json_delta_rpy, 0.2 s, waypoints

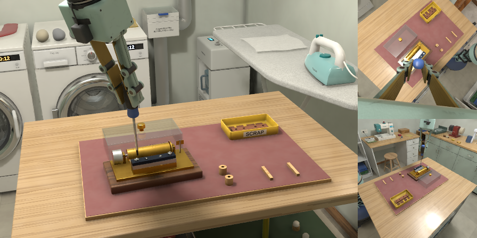R 673 -461 252, -27 -16 -95, -63 78 4, 30. Camera 755 580 652, -17 -90 -41, -98 20 -3

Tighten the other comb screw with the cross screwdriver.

{"arm": {"position": {"x": -6.0, "y": 2.0, "z": 4.0}, "rotation": {"roll": -0.1, "pitch": -0.5, "yaw": 21.0}, "grip": 0.00}}
